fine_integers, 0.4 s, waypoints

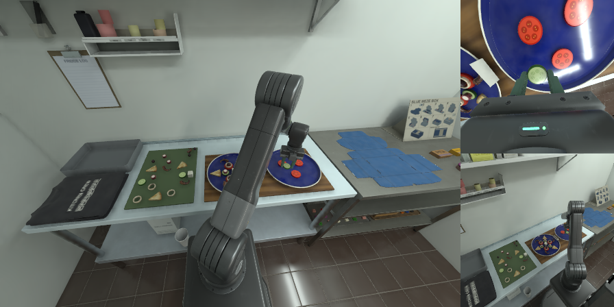R 465 -398 94, 0 1 -100, -34 -94 -1, 41. Base. Head -7 42. Camera -85 -12 718, 74 -9 -67, -12 -99 0
46468,-39762,9388,-30878,5334,84,4092,0,0,0,-1204,7330

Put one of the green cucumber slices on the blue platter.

47785,-49355,8222,-30926,5354,47,3887,-1,7,0,-1180,7329
